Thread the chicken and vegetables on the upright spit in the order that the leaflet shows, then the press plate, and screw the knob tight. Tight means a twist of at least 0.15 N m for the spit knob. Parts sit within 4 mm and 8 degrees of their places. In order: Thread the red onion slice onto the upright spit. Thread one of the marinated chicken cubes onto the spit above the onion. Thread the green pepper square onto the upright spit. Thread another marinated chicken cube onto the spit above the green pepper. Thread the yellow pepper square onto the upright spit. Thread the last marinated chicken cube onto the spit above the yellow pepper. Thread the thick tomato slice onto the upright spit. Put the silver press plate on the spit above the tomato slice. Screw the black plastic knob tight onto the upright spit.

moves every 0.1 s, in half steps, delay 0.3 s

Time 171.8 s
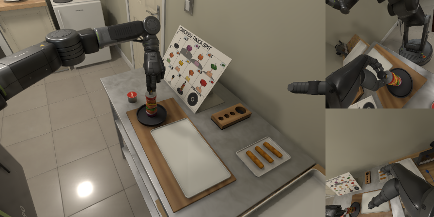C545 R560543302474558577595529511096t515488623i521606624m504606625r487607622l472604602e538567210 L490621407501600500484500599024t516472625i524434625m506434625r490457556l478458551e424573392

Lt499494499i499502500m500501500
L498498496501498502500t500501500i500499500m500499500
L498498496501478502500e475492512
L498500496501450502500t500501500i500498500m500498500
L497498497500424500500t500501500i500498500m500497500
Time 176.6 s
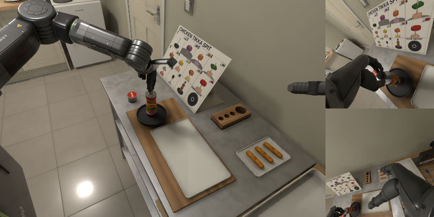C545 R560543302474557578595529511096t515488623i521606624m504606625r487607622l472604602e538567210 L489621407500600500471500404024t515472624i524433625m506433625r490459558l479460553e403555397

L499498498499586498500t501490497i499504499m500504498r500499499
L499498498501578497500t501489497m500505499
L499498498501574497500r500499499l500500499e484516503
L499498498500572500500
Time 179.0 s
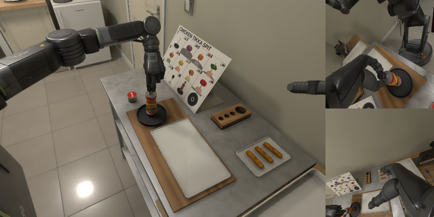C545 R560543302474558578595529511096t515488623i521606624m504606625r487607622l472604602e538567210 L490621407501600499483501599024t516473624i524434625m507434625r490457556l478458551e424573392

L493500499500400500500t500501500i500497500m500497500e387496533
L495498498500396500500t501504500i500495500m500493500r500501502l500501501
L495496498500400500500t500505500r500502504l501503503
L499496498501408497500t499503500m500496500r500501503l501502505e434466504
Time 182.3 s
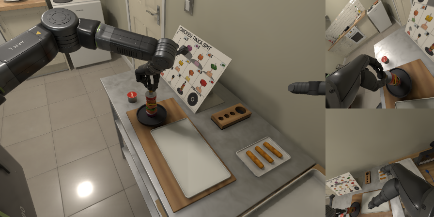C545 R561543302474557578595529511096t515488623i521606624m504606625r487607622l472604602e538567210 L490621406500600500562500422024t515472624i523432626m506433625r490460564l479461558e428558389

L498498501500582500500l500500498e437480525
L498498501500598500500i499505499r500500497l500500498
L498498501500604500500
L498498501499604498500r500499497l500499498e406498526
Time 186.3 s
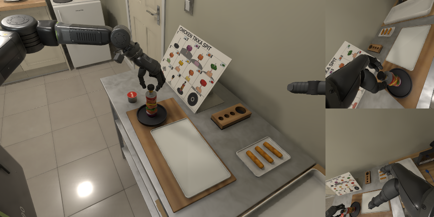C545 R561543302474558578595529511096t515488623i521606624m504606625r487607622l472604602e538567210 L490621407499600500400499499038t515480624i524427625m506426625r490460564l479461557e389564400

L499496498502470499500t501489498i499505499m500506499r500499499l500500499
Lt500504500i500499500m500500501r500500501l500500501
L500498500t500504500
Lt500503501i500503501m500503501
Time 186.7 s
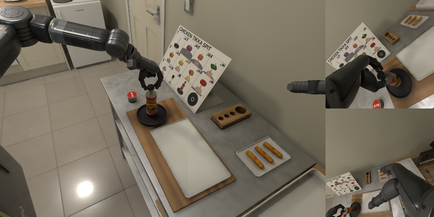C545 R560543302474558578595529511096t515488623i521606624m504606625r487607622l472604602e538567210 L490621406501600501409501460030t515474624i524430625m506430625r490460565l478461559e389560399

Lt500501501m500505500
Li500505500m500506499
Li500506500m500505500
Lt501487497i500505498m500505498r500500499l501500499
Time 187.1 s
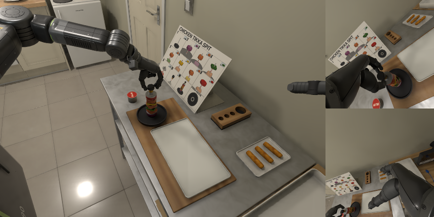C545 R561543302474558578595529511096t515488623i521606624m504606625r487607622l472604602e538567210 L490621407500600501409501459029t515477625i523432626m506433626r490460566l478461560e389560399

Lt502477493i499509497m500510496r500500497l501500497
Lt502472491i498511496m499512494
Lt502479493i499509497m499510495r500500497l501500497
L497498499500504500500t501480494r500500497l501500497
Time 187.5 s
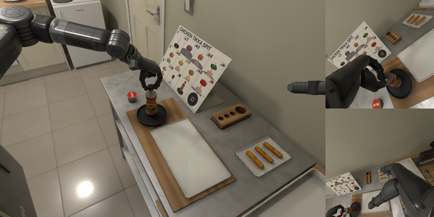C545 R561543302474558578595529511096t515488623i521606624m504606625r487607622l472604602e538567210 L490621407500600501409500459023t515474624i524436625m506435625r490460565l479461559e389560399

L497502499500512500500
L497502499500522500500r500500497l500500498
L496502502498530501500t501478493i498510497m500511496r500500497l500500498
L496502502500536500500t501475491i498511496m500512495
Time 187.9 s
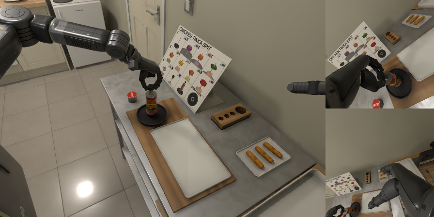C545 R561543302474558578595529511096t515488623i521606624m504606625r487607622l472604602e538567210 L490621407500600501407501463022t516473624i524437625m506436625r490460561l479461555e389560399

L498502501500538500500t501473490i498513496m500513495r500499498l500499498
L498502501500540500500t500471489i498514495m500514494
L498502501500540500500
L498502501500530500500r499499499l500499499
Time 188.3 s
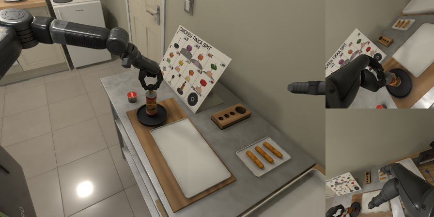C545 R561543302474558578595529511096t515488623i521606624m504606625r487607622l472604602e538567210 L490622407500600500401500486022t517473624i524436625m506436625r491460558l479460553e388562400

L498502501500516500500
hold
Lt499472489r500499499l500499499
hold
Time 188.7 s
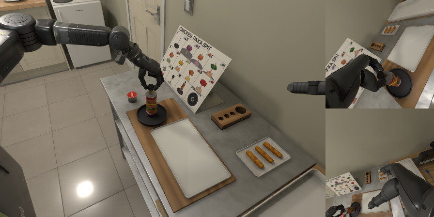C545 R561543302474558578595529511096t515488623i521606624m504606625r487607622l472604602e538567210 L490622407500600500400500507022t517473624i524436625m506436625r490459557l479459551e389565400

L498502501500508500500
L498502501500522500500
L498502501501534502500
L500502500500538500500t498472490r500499500e520512500
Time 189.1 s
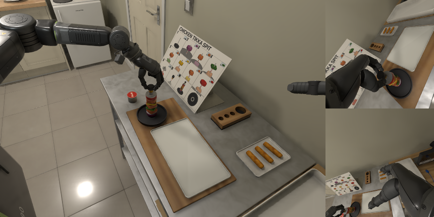C545 R561543302474558578595529511096t515488623i521606624m504606625r487607622l472604602e538567210 L490622407500600500401500511022t517473624i524436625m506436625r490458556l478458550e389565400

L500502500500540500500
L500502500500540500500
L500502500500532500500
hold
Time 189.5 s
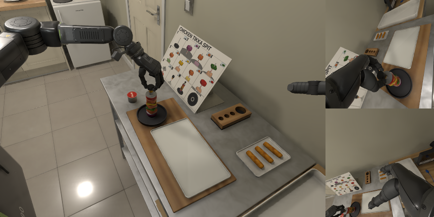C545 R560543302474558578595529511096t515488623i521606624m504606625r487607622l472604602e538567210 L490622407500600500406500534022t517473624i524436625m506436625r490457556l478458550e393568400

hold
Lt497471490m500513495
hold
L500502500500508500500
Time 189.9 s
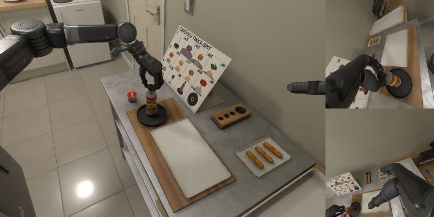C545 R560543302474558578595529511096t515488623i521606624m504606625r487607622l472604602e538567210 L490622407500600500412500547022t517473624i524436625m506436625r490457556l478458550e396569400

L500502500500522500500
L500502500500530500500
L500502500500534500500t496471489e531502496
L500502500500534500500
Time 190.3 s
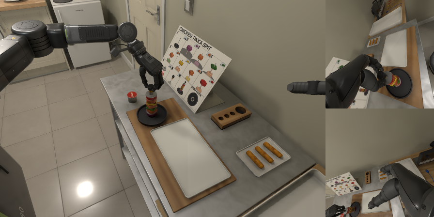C545 R560543302474558578595529511096t515488623i521606624m504606625r487607622l472604602e538567210 L490621407500600500415500553022t517473624i524436625m507436625r490457556l478458550e397570400

L500502500502534499500
L502502499502528499500
hold
hold
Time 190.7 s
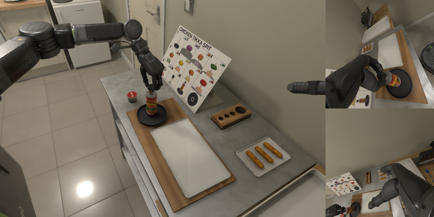C545 R560543302474558578595529511096t515488623i521606624m504606625r487607622l472604602e538567210 L490621407501600500430501571022t516473624i524436625m507436625r490457556l478458550e404571399

hold
L500502500501516502500
L502502499501528502500
L502502499500534500500
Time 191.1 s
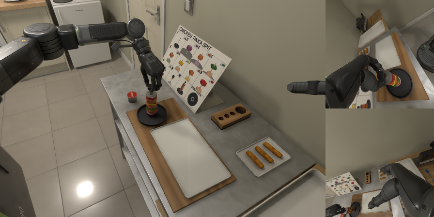C545 R560543302474558578595529511096t515488623i521606624m504606625r487607622l472604602e538567210 L490621407501600500434500575022t516473624i524436625m507436625r490457556l478458550e405571399

L502502499500534500500
L501502497500534500500
L501502497500534500500
L501502497501522502500
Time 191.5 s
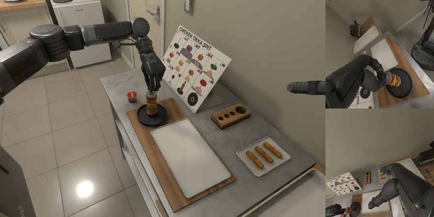C545 R560543302474558578595529511096t515488623i521606624m504606625r487607622l472604602e538567210 L490621407501600500451500587022t516473624i524436625m507436625r490457556l478458550e413572397

hold
hold
L500498500500500500500t496478493i499510497m499510496
L499496503500494500500t498492498i500503499m500504499
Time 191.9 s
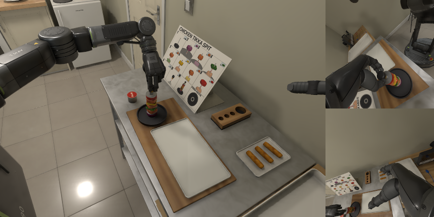C545 R561543302474558578595529511096t515488623i521606624m504606625r487607622l472604602e538567210 L490622407500600500465500594022t516473624i524436625m507436625r490457556l478458550e418572395

L498496501500470500500t500501500i500499500m501500500e462492513
L498496501502442499500t500501500m500499500
L498496501502420499500t500502500i499498500m500499500
L496498502500406500500t500502500i499498500m500498500e406484517
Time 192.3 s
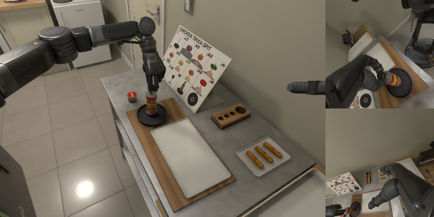C545 R561543302474557578595529511096t515488623i521606624m504606625r487607622l472604602e538567210 L490621407500600500451500587025t516475624i524435625m507434626r490457556l478458550e415572396

L496498500499400498500t500505500i500495500m500494500r500501501l500501501
L497496497501404497500t500506500i500492500m500493500r500502504l501503503e427464505
L498496496499412498500t500504500i500492500r500501504l500501504
L500496496498420496500i500497500r500501507l500501503e470456496
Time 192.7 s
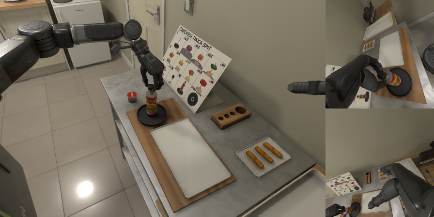C545 R560543302474558578595529511096t515488623i521606624m504606625r487607622l472604602e538567210 L490621408499600501411499546031t516477624i524431625m507432626r490458556l478458551e396568400

L501496497501428497500t499497500i500503500m499502500r500501507l500501506
L499496498500428500500t500493499i500503500m499503499r500501505l501501505
L499496498499436498500t501483497i499506499m499508498r499500500l501500502
L499498498499460498500t500499500i499500500m500501500r500500501l500500502
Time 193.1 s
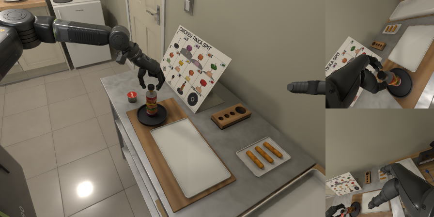C545 R561543302474558578595529511096t515488623i521606624m504606625r487607622l472604602e538567210 L490621407500600501401500488039t516480624i524426625m507427626r490460564l478461556e389559399

Lt500492498i500504499m500504499r500500499l500500499
L500496500500498500500t500504501i501500501m500497501r500500501l500500501
L500498500i501501501m500502501
Li500505501m500503501
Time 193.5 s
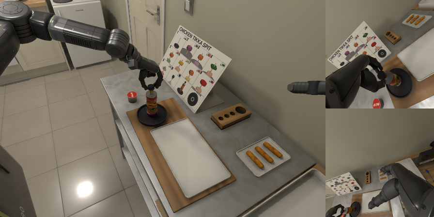C545 R560543302474558578595529511096t515488623i521606624m504606625r487607622l472604602e538567210 L490621407500600500409500459027t515474623i523430624m506432624r490460565l478461559e390556399

Lt500501500i500505500
Li500506500m500505500
Lt500495499i500502499m500502499
Lt501484496i499506498m500506497r500500498l501500499
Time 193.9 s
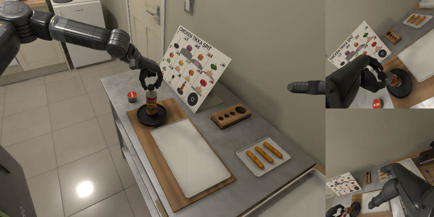C545 R561543302474558578595529511096t515488623i521606624m504606625r487607622l472604602e538567210 L490621407500600500409500459028t515477624i524434626m506434625r490460566l478461559e390556399

Lt503473492i498511496m500511495r500500497l501500497
Lt503469489i498514495m500514494
L497498499500502500500t503471490i498515495r500500497l501500497
L499500498500508500500t503471490m499514494r500500497l501499498
L499502498500516500500i497515495l501499498
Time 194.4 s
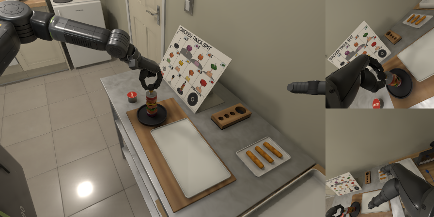C545 R560543302474558578595529511096t515488623i521606624m504606625r487607622l472604602e538567210 L490621407500600500409500459022t515473624i524436625m506437625r490460563l479461557e390556399

L497504499500528500500r500500497l500500498
L497504499500536500500
L498504501500538500500r500499497l500500498
L498504501500538500500
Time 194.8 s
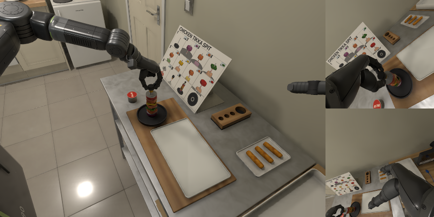C545 R560543302474558578595529511096t515488623i521606624m504606625r487607622l472604602e538567210 L490621407500600500404500470022t516473624i524436625m506437624r490460560l479460554e389558399

L497504499500538500500t498471489m500511495r500499498
L497504497500536500500t495471489i498516495r500499498l500499499e510512502
L497504497500524500500
Lt491471489i499517494m500509496r500499499l500499499
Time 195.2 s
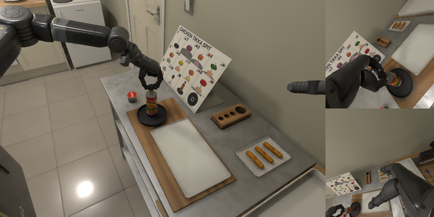C545 R560543302474558578595529511096t515488623i521606624m504606625r487607622l472604602e538567210 L490621408500600500400500493021t521473624i523435625m505439624r490459558l479460552e389561400

hold
Lt489472489r499498499l500499499
L497502497501500502500t494480493i499512496m501506497r500499500l500499500
L497502497501494502500t497494499i499503499m500502499r500501500l500500501
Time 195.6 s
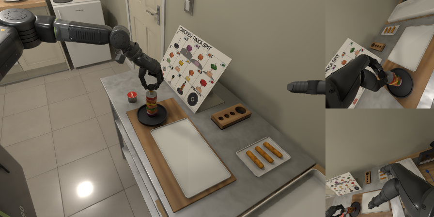C545 R560543302474558578595529511096t515488623i521606624m504606625r487607622l472604602e538567210 L490621408501600500400501506020t523472624i523435625m505440624r490458556l478459551e390562400

L498502496500488500500t500501500i499499500m500499500l500501501
L498500496500484500500t500501500i499499500m500499500r500501500
L497494497500484500500
L497478497500490500500t500500499i500499500m500499500
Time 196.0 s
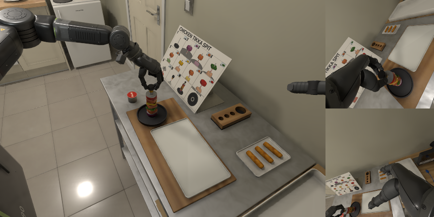C545 R561543302474558578595529511096t515488623i521606624m504606625r487607622l472604602e538567210 L490621408500600500400500501023t523474624i523434625m505439624r490458556l478459551e390561400

L495462494498498501500t500504500i500496500m500496500
L485446487492508502500t496510500i500489500m500486500r500500503l501501503
L473442480486514504500t494504501i500496500m501491501r500501504
L466456474480520505500t494506501i500494500m501490501r500501507
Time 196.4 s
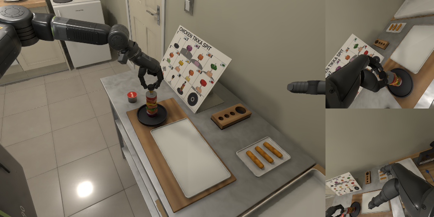C545 R561543302474558577595529511096t515488623i521606624m504606625r487607622l472604602e538567210 L490618407500600500400500494026t523475623i523431625m505437624r490459556l478459552e389559399

L462472469477524506500l500501505
L459484468475526507500t498508500i501492500m501492500r500500504e489506501
L458488467477526506500t498502500i501498500m500498500
L460488466477526506500t499506500i500494500m500494500r500500502l501500502
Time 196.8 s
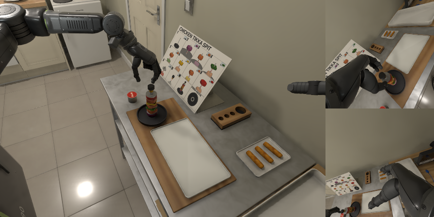C545 R560543302474558578595529511096t515488623i521606624m504606625r487607622l472604602e538567210 L483609402496599487400497508045t517483625i523423626m506424625r490460563l479461555e385559399

L460488466475524507500t499502500i500498500m500498500
L460486466475524507500t500507500i500493500m500493500
L460488466475526507500t500502500i500498500m500497500
L460488466477526506500t500505500i500496500m500495500
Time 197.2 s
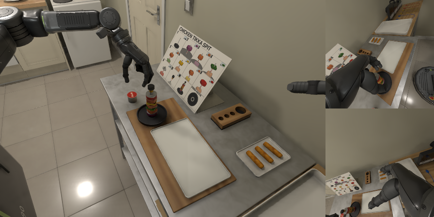C545 R561543302474558578595529511096t515488623i521606624m504606625r487607622l472604602e538567210 L475606394488595472404495527056t515489625i524417626m506418625r490460566l479461559e383561399

L460488466477526506500i500497500m500497500
L462488467477524506500t500503500m500497500e507502501
L469490470479520507500t500502500i500498500m500498500
L476492478485516505500
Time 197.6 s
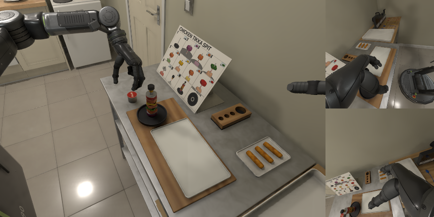C545 R561543302474558578595529511096t515488623i521606624m504606625r487607622l472604602e538567210 L466604387477588459411497545066t515494625i524413626m506413625r490460566l479461560e382563400

L482494484490510502500
hold
L497498497498502501500
hold
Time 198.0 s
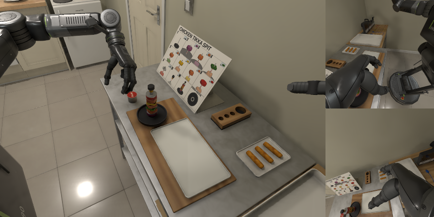C545 R561543302474558578595529511096t515488623i521606624m504606625r487607622l472604602e538567210 L460602381468582452417501556069t515495625i524411626m506411625r490460566l479461560e383564400

L499498498
hold
hold
hold
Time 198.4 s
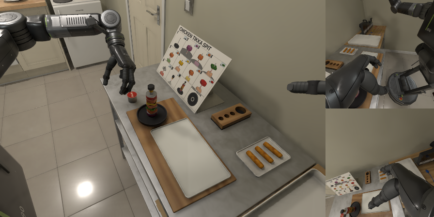C545 R561543302474558578595529511096t515488623i521606624m504606625r487607622l472604602e538567210 L460602381468582452417501556069t515495625i524411626m506411625r490460566l479461560e383564400

hold
hold
hold
hold
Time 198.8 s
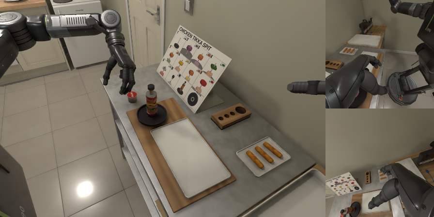C545 R560543302474558578595529511096t515488623i521606624m504606625r487607622l472604602e538567210 L460602381468582452417500556069t515495625i524411626m506411625r490460566l479461560e383564400

hold
hold
hold
hold
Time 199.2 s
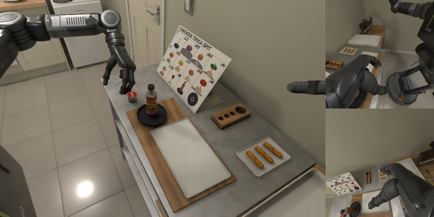C545 R561543302474558578595529511096t515488623i521606624m504606625r487607622l472604602e538567210 L460602381468582452417500556069t515495625i524411626m506411625r490460566l479461560e383564400

done
